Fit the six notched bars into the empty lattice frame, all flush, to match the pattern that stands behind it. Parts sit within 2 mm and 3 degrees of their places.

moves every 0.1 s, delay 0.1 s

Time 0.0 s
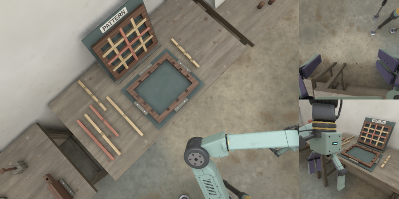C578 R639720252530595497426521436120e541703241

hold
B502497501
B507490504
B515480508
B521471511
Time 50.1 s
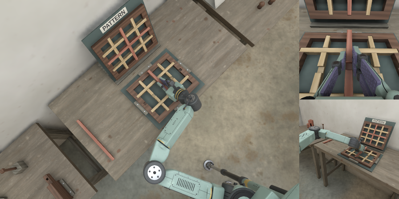C578 R512773331444560557571500570015e499732219

hold
R499501499503500497500
R499503499506500495500
R499504498508500494500
R500503499508500494500
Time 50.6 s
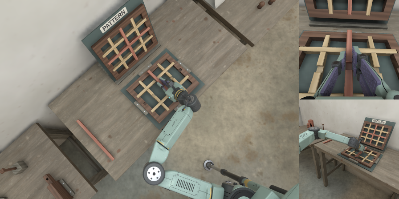C578 R511774331446560559571495570015e498734217

R501503498506500494500
R501503498503500495500
R501505499
R500506500
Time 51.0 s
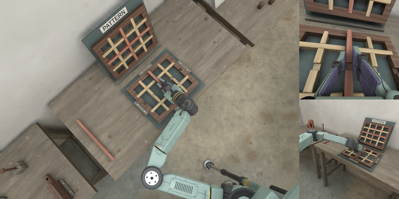C578 R512775331451559564570483569015e497739213

R500506501
R499503501
R498502500
R497502498
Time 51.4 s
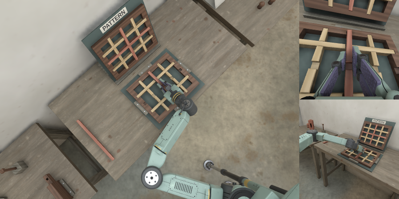C578 R512777331451559564570483569015e497740213

R497503498498500501500
R500504500495500505500
R501503501493500508500
R502503502493500508500
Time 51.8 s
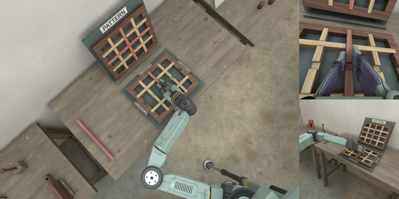C578 R511778331450560563570486570015e497740214

R501504501494500505500
R500504500496500503500
R500502500
hold
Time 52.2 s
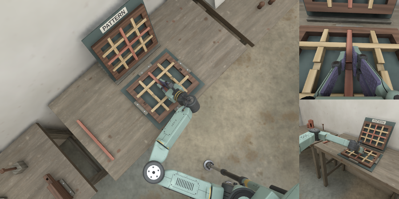C578 R512779331445560558571498570015e499737219

hold
R500502500500500500510
R500502500500500500508
hold
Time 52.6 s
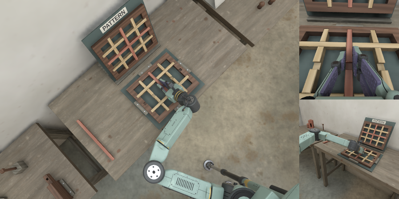C578 R512780331445560557571498570019e499737219

hold
R500492500500500500505e500493501
R500480500e499485499
R492472494500500500513
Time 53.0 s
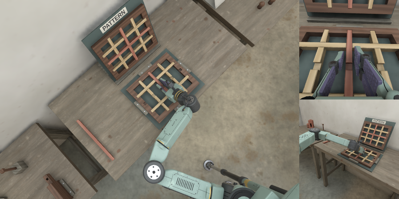C578 R512778331445560557571498570027e499736219

R477471484500500501500
R463478475
R457486470
R455494468501500501500
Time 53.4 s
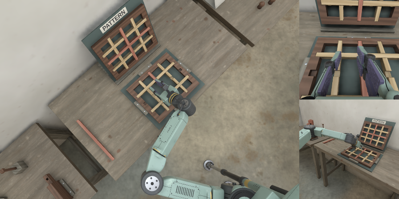C578 R501767324444560557571499570038e496730210

R454497467e497499451
R454499467e499500451
R454499467500500501500e501501454
R453500467501500501500e504501458
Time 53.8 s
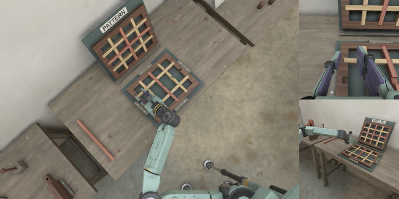C578 R482766310444559558571499570038e494730189

R453502467
R453500467
R453499467501500501500
R453500467e508499468
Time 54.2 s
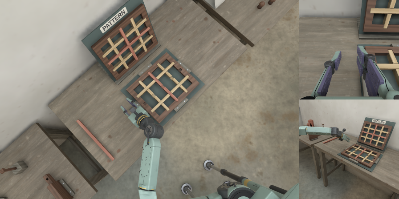C578 R462766297443558559571499570038e496730172

R454501467500500501500e509495472
R454499467500500501500e508498477
R455500468501500501500e508499479
R454499468
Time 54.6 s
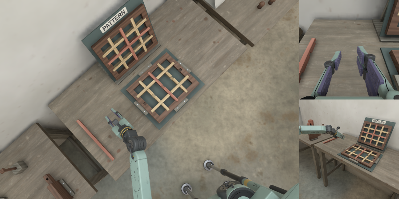C578 R442766283443557559571499570038e500730160

R455501467500500501500
R455501468500500501500
R455502468501500501500
R461505472501500501500e503501494
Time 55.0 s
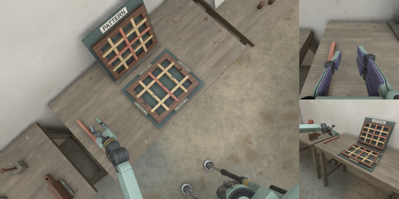C578 R423766270442556560572500570038e502729155

R470508478
R483507488
R493503495
R499501499
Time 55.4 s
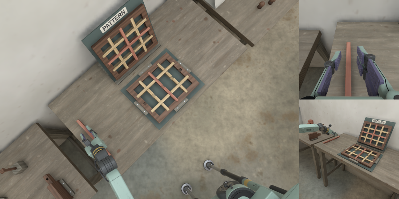C578 R412769262442555560572500570038e502730154

R500500500
hold
R500505500500500500490
R500513500
R500521500
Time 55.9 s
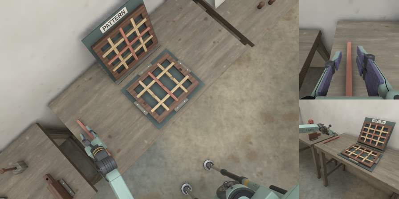C578 R412770262442555560572500570034e502731154

R500524500
R500522500
R500517500
R501512500
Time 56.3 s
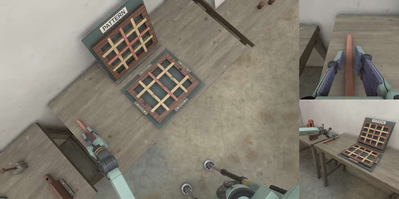C578 R412779262442555560572500570028e502736154

hold
hold
hold
R500500500500500500472
hold
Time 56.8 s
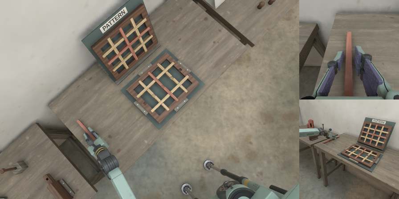C578 R412782262442555560572500570028e502738154

hold
hold
hold
hold
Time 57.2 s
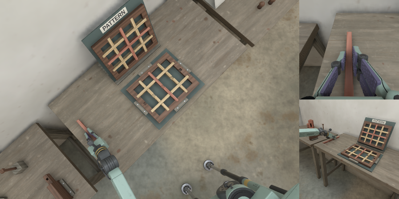C578 R412782262442555560572500570016e502738154

hold
hold
hold
hold
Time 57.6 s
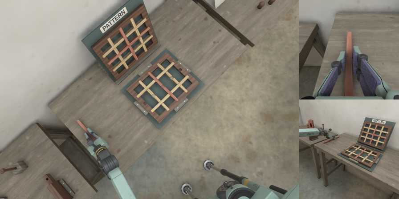C578 R412782262442555560572500570015e502738154

R500487500
R502475502500502500500
R516470511500508500500
R531474522500514500500
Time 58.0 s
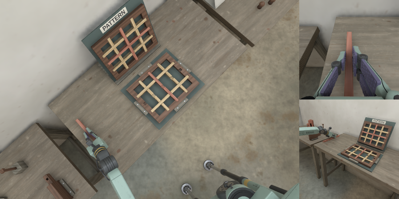C578 R413775263443555561573500568015e502735153

R540483529500518500500
R544491532500519500500
R547497533500520500500
R548499534500520500500
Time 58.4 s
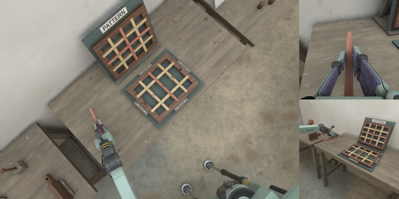C578 R430769275460555574588500548015e503733153

R547500534500519500500
R547500534500519500500
R547500533500519499500
R547500533500519499500
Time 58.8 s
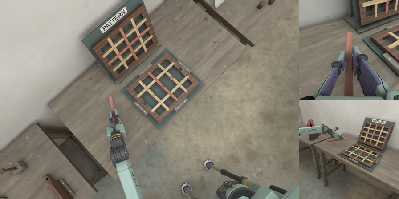C578 R450768288481555582598501522015e501738156

R547500533500519500500
R547500533501519500500
R546500532501519500500
R547501533500520499500
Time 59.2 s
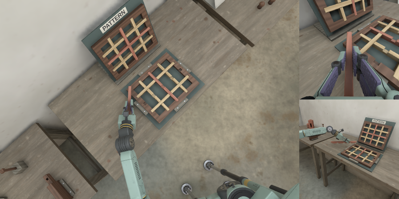C578 R470768302504554584600500495015e498743165

R546500532500519500500
R548500533500519500500
R546500532500518500500
R547500532500519500500
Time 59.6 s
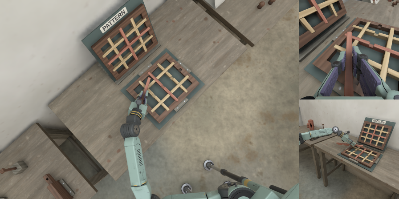C578 R490769315527554579594500467015e496748178

R546501531500518500500
R547501532500519500500
R545503531500518500500
R543506529500517500500
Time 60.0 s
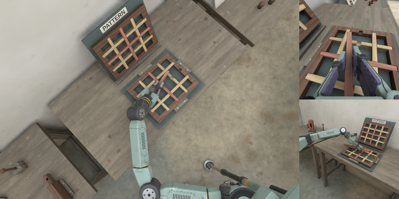C578 R509769328548555569582500443015e496750196

R534510523500514500500
R521512514500509500500
R509508506500504500500
R503503502
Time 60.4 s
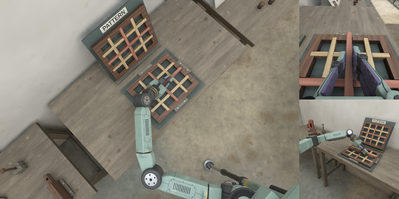C578 R522773337559554559571500429015e498752211

hold
hold
R499501500498501497500
R500503501493501493500
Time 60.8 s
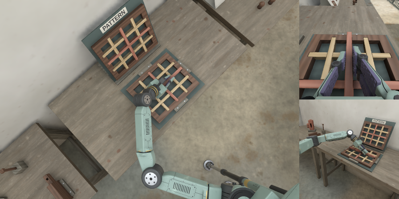C578 R522774337560554559570500429015e498753212

R501505501491501491500
R500505499493500493500
R498504498496500497500
R499505499498500499500
